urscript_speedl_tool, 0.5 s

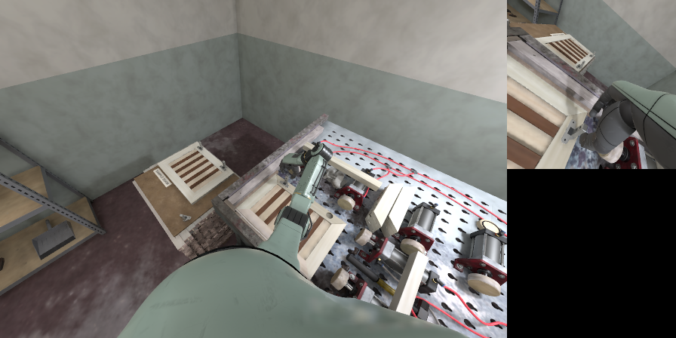R 192 745 590, 0 100 0, -72 0 70, 25, tips 20 26 149, 20 86 150, 8 53 88, -14 48 79. Base. Head -15 50. Camera 1650, 0 77 64, 100 0 0

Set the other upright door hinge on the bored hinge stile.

speedl(in_tool([0.071, 0.062, -0.029, 0.00, -0.07, -0.32]), a=5)
rq_move(202)
set_thumb([0.000, 0.000, 0.000])
set_index([0.000, 0.000, 0.000])
set_middle([0.000, 0.000, 0.003])
set_ring([0.000, 0.000, 0.000])
set_base([0.000, 0.000, 0.000])
set_head([0.00, 0.00])
